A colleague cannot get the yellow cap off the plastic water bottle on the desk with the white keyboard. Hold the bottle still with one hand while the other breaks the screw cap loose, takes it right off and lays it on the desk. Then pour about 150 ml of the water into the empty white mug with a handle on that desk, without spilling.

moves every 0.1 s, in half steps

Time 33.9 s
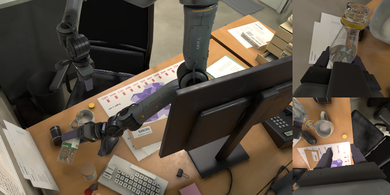C551 R446703429500600500439500580058e430640515 L434728374409541491537588530066e549645395

L512488510531486504500
L511486509531486504500
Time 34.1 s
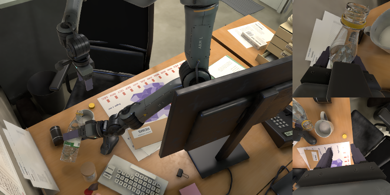C551 R446703430500600500439500580058e430640515 L435727375409541491534584542066e551645397

L508482506532486506500
L505482506532486506500
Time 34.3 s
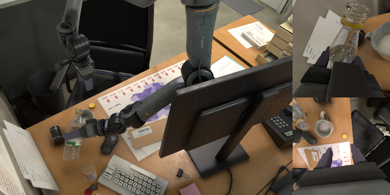C551 R446703430500600500439500580058e430640515 L436725376409541491530578555066e554645399

L500484497529482505500
L496486493528480507500
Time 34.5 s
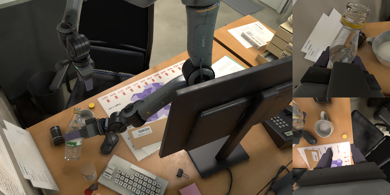C551 R446703429500600500439500580058e430640515 L436723376409540489524572566066e555646401

L491488490527478508500
L491490487525476510500
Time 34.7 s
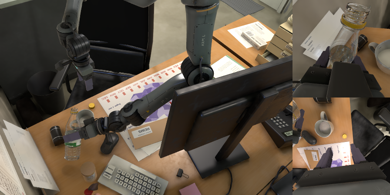C551 R446703429500600500439500580058e430640515 L435722374409539485516565575066e554646404

L489490485525476510500
L491492484524476508500
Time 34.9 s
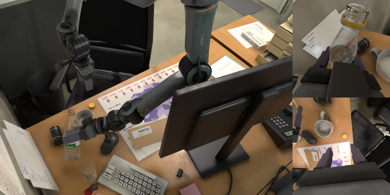C551 R446703430500600500439500580058e430641515 L434721373409537481506557582066e553647407

L487492480524476508500
L487492480527476508500
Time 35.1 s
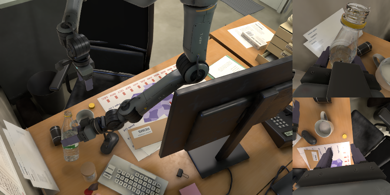C551 R446703429500600500439500580058e430641515 L432721371410537476497549587066e551647410

L487492480527476508500
L487492480525476510500
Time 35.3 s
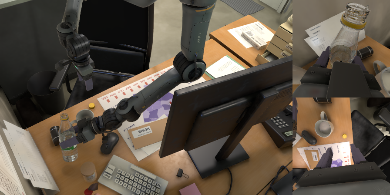C551 R446703429500600500439500580058e430641515 L431720368411537472487539591066e549648412

L488494481524476508500
L491496484525476507500
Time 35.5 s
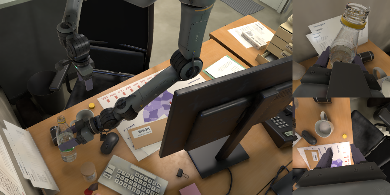C551 R446703429500600500439500580058e430641515 L430720366413537467478530593066e546648415

L491498484527476508500
L491500484525476510500
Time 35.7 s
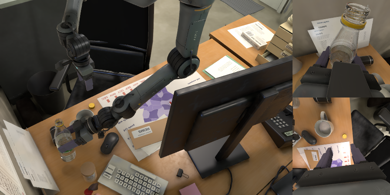C551 R446703429500600500439500580058e430641515 L429720365415538463468519593066e544649418

L492502486525476510500
L493506487524478508500
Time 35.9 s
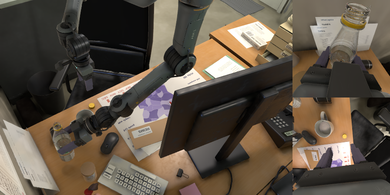C551 R446703429500600500439500580058e430641515 L428720363417539459459509591066e541649420

L488518481520482506500
L481532474514488503500
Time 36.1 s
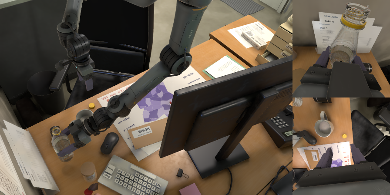C551 R447703430500600500439500580058e430641515 L426723361419540457454502589066e537649421

L483540478
L491538487
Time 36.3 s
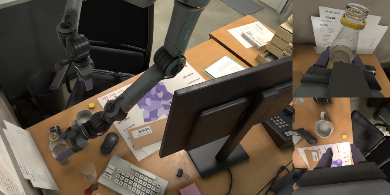C551 R446703429500600500439500580058e430641515 L425728359420541457453500588066e531648418

L497530497500500500500
L499516499
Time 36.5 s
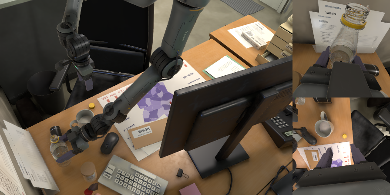C551 R446703429500600500439500580058e430641515 L424731358420541457453500588066e528648415

L499506499
hold
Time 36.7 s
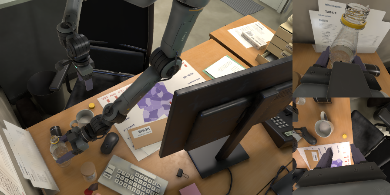C551 R446703429500600500439500580058e430640515 L424731358420541457453500588066e527648415

hold
hold
